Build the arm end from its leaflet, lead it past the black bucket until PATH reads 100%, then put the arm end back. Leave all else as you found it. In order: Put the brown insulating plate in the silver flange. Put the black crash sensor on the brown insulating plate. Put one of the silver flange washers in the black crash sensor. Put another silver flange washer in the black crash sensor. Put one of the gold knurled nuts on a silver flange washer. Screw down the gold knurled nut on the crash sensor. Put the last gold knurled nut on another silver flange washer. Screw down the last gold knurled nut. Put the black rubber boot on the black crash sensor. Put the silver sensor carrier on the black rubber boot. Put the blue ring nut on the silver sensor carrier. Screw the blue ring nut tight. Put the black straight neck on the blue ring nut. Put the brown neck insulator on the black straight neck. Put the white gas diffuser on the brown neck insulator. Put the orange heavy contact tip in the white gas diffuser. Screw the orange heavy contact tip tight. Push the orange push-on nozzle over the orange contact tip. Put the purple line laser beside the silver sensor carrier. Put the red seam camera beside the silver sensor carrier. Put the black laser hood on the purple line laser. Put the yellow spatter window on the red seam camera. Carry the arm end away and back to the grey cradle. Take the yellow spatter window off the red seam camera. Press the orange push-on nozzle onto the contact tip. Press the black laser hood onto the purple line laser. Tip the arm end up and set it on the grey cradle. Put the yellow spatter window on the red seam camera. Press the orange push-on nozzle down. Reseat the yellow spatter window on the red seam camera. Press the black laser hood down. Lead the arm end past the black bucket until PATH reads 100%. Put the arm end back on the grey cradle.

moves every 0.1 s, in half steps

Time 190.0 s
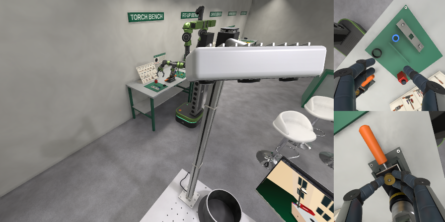C536 R528745873500600500545500411013t500483643i512514646m488511645e619663864 L476719797500600500400500498061t500540646i512461647m488461647e578665778

hold
hold
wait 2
Rt500526487i500476488m500480490
Rt500513495i500488495m500490496
Rt500499500i500500501m500500501
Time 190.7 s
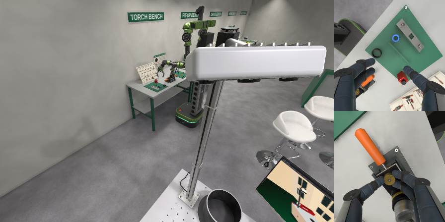C536 R528745873500600500538500408014t500482644i512514646m488512646e617663864 L476719797500600500400500498061t500540646i512461647m488461647e578665778

Rt500498500i500502500m500501500
Rt500497500i500502500m500502500
Ri500502499m500502499
hold
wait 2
R503500499500476500500t500503500m500499499
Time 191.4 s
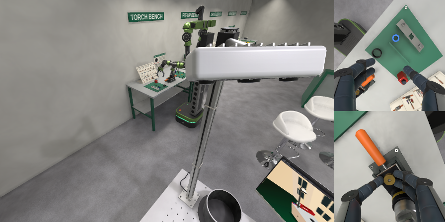C536 R528745873500600500538500408021t500479644i512518646m488516646e617663864 L476719797500600500400500498061t500540646i512461647m488461647e578665778

R503500499500440500500
R503500499500406500500
R501498498500386500500
R501498498499380502500t500502499
R501498498499380502500t500503499
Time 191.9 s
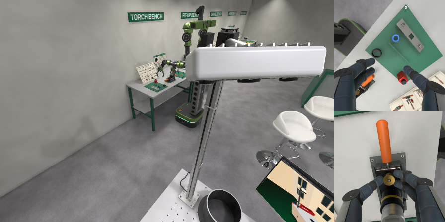C536 R528745873502600500580499440020t500480644i512518646m488515645e624664865 L476719797500600500400500498061t500540646i512461647m488461647e578665778

R500498500499398504500t500498501i500496500m500503501
R497496501499432504500m500503502
Rt500497501
R497496501501486503500i500496500m500502501
R500498500501508503500t500510497i500492497m500492498
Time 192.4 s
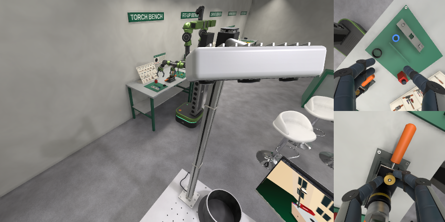C536 R528745873500600500598500481023t500477645i512516647m488518647e628665866 L476719797500600500400500498061t500540646i512461647m488461647e578665778

R502498501500536500500t500523490i500482492m500483493
R502498501500564500500t500531483i500475487m500476488
R502498501500582500500t500523488i500479490m500484492
R502496501502580501500t500520491i500481492m500485494
R502496501501558503500t500522490i500479491m500482493
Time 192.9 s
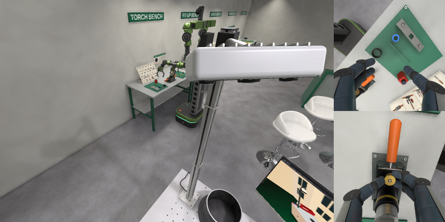C536 R528745873501600500586499448013t500483643i512514646m488514645e626664866 L476719797500600500400500498061t500540646i512461647m488461647e578665778

Rt500525488i500476489m500480491
Rt500526486i500476488m500478489
R500496500502504501500
hold
Rm500478490
